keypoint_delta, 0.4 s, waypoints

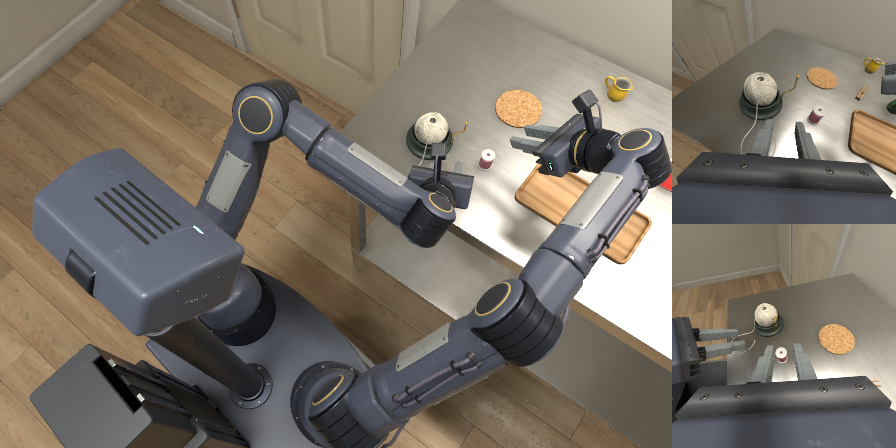R 291 827 554, -50 61 61, 76 -2 65, 27. L 160 898 540, 27 57 78, 96 -7 -29, 31. Base. Camera 1796, -5 90 43, 100 6 0

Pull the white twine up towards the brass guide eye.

R496523510493489503492491504 L515542512468514506465507494
